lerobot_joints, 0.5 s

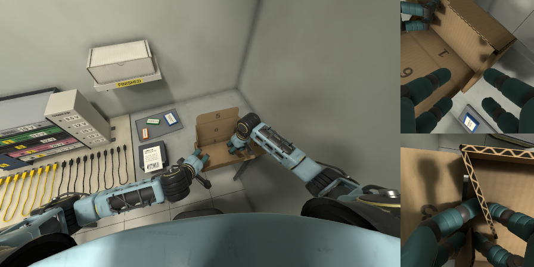R joints 16 35 -36 96 37 -88 -73, 430 -232 815, 2 0 -100, -26 97 0, 3, tips 24 8 126, 19 27 127, -19 9 128, -19 -9 128. L joints 24 30 -79 127 -5 -75 37, 349 -30 921, 59 -34 -73, -44 63 -64, 33, tips 19 25 131, 19 -25 131, -19 -25 131, -19 25 131. Torso joints 792. Base. Head -7 57. Camera 122 -10 1479, 53 -6 -84, -12 -99 0
{"right_j1.pos": 16.4, "right_j2.pos": 34.9, "right_j3.pos": -35.7, "right_j4.pos": 95.7, "right_j5.pos": 37.0, "right_j6.pos": -88.2, "right_j7.pos": -72.9, "right_grip.pos": 2, "right_thumb_x.pos": 24.1, "right_thumb_y.pos": 8.4, "right_thumb_z.pos": 126.0, "right_index_x.pos": 18.6, "right_index_y.pos": 27.2, "right_index_z.pos": 127.4, "right_middle_x.pos": -18.6, "right_middle_y.pos": 8.8, "right_middle_z.pos": 128.0, "right_ring_x.pos": -18.6, "right_ring_y.pos": -8.7, "right_ring_z.pos": 128.1, "left_j1.pos": 23.6, "left_j2.pos": 29.8, "left_j3.pos": -78.7, "left_j4.pos": 126.8, "left_j5.pos": -5.5, "left_j6.pos": -75.0, "left_j7.pos": 37.2, "left_grip.pos": 30, "left_thumb_x.pos": 18.7, "left_thumb_y.pos": 24.5, "left_thumb_z.pos": 131.3, "left_index_x.pos": 18.6, "left_index_y.pos": -25.0, "left_index_z.pos": 131.2, "left_middle_x.pos": -18.6, "left_middle_y.pos": -24.7, "left_middle_z.pos": 131.0, "left_ring_x.pos": -18.6, "left_ring_y.pos": 24.8, "left_ring_z.pos": 131.0, "t1.pos": 792.5, "forward.pos": 0.0, "left.pos": 0.0, "turn_left.pos": 0.0, "pan.pos": -6.7, "tilt.pos": 57.4}

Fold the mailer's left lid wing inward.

{"right_j1.pos": 16.5, "right_j2.pos": 26.7, "right_j3.pos": -42.3, "right_j4.pos": 98.7, "right_j5.pos": 30.0, "right_j6.pos": -92.0, "right_j7.pos": -62.9, "right_grip.pos": 0, "right_thumb_x.pos": 26.5, "right_thumb_y.pos": 11.6, "right_thumb_z.pos": 125.0, "right_index_x.pos": 18.6, "right_index_y.pos": 23.2, "right_index_z.pos": 126.7, "right_middle_x.pos": -18.6, "right_middle_y.pos": 6.1, "right_middle_z.pos": 127.7, "right_ring_x.pos": -18.6, "right_ring_y.pos": -6.6, "right_ring_z.pos": 127.6, "left_j1.pos": 37.1, "left_j2.pos": 33.0, "left_j3.pos": -82.3, "left_j4.pos": 131.7, "left_j5.pos": 18.2, "left_j6.pos": -96.0, "left_j7.pos": 8.7, "left_grip.pos": 30, "left_thumb_x.pos": 18.7, "left_thumb_y.pos": 24.1, "left_thumb_z.pos": 131.4, "left_index_x.pos": 18.6, "left_index_y.pos": -25.6, "left_index_z.pos": 131.2, "left_middle_x.pos": -18.6, "left_middle_y.pos": -24.7, "left_middle_z.pos": 131.4, "left_ring_x.pos": -18.6, "left_ring_y.pos": 24.7, "left_ring_z.pos": 130.9, "t1.pos": 792.8, "forward.pos": 0.1, "left.pos": -0.1, "turn_left.pos": 0.0, "pan.pos": -6.7, "tilt.pos": 57.4}
